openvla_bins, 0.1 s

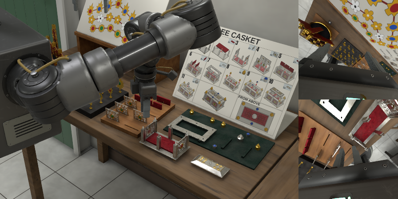R -13 38 1280, -1 85 52, 22 51 -83, 24. L -225 -351 1525, 0 85 52, 98 10 -17, 110. Base. Camera 788, 1 -85 -52

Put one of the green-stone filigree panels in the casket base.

125 124 134 128 154 144 58 128 128 128 128 128 128 255 128 128 128
